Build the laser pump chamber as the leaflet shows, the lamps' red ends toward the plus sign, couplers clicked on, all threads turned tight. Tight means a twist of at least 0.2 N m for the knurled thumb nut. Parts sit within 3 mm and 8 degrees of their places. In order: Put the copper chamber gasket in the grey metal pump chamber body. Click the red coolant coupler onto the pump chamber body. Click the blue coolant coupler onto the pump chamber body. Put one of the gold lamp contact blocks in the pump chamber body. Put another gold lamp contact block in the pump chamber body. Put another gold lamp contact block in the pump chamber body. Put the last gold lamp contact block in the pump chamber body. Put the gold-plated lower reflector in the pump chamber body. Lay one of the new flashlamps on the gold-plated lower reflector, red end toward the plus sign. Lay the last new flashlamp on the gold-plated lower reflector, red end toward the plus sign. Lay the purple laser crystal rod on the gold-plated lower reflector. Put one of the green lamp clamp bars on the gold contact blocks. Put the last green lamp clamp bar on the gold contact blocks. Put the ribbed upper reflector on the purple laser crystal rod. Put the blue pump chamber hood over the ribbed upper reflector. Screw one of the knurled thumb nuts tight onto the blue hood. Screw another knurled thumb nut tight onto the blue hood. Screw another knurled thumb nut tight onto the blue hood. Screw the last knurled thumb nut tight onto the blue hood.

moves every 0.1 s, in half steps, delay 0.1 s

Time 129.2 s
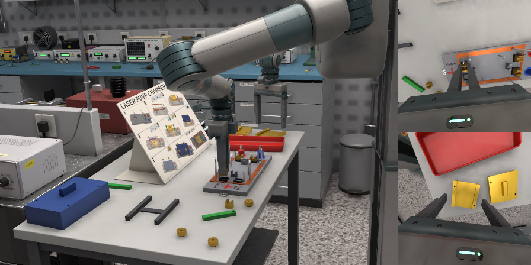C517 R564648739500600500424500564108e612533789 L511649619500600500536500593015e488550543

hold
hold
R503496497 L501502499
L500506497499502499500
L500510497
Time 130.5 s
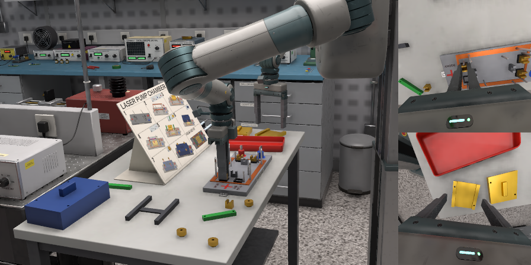C517 R564648738500600500424500564108e612533789 L511653619500600500536500593015e488553544

L501498499
hold
hold
hold
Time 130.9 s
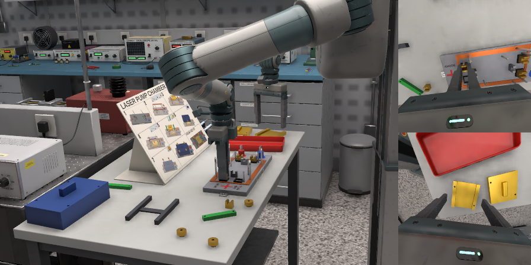C517 R564648738500600500424500564108e612533789 L511653619500600499537500593015e488553544

hold
hold
L501498499500500500510
L501496499500500500508
hold
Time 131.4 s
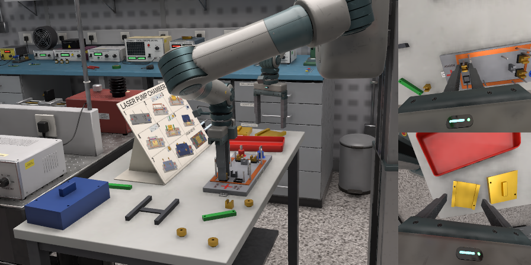C517 R564648738500600500424500564108e612533789 L511653619500600499536500593025e488553544

L500492497
L501482496
L501466496
L503442497
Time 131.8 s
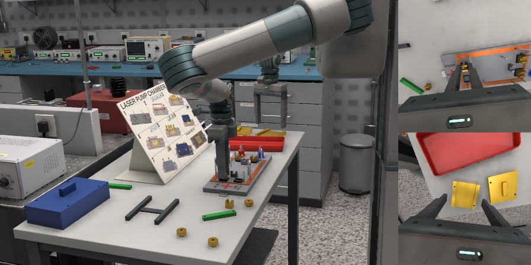C517 R564648738500600500424500564108e612533789 L511651619500600499536501593023e488552544

L504422498e489448495
L501416499e489444495
L501422496e490444496
L502442486
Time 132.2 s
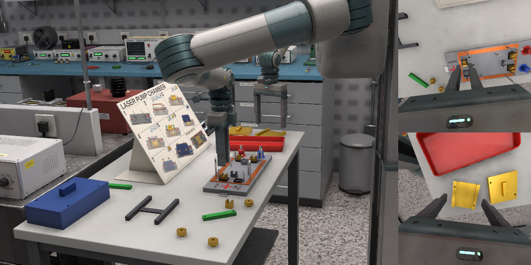C517 R564648738500600500424500564108e612533789 L511640619500600500536500593023e487546543

L504462470500500500509
L506484445500502500500
L505502422
L506518398500506500500e529496400
